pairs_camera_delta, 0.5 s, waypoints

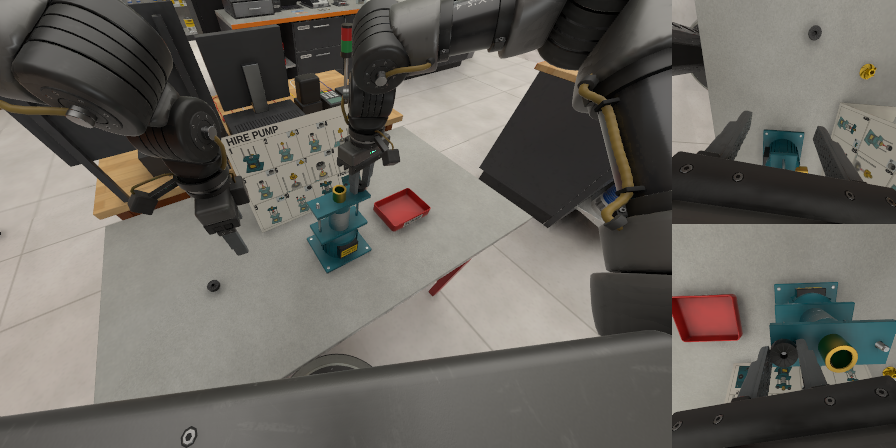R 58 -96 548, 0 61 79, -75 52 -40, 30. L -188 13 431, 0 60 80, -37 -74 56, 76. Base. Head -6 53. Camera 608, 0 -61 -79

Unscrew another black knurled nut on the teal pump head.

R: position x=+0 y=+0 z=+0 rotation rx=+0.0 ry=-39.5 rz=-51.9 grip=-11 | L: position x=+0 y=+0 z=+0 | base forward=+0 left=+0 turn_left=+0.0
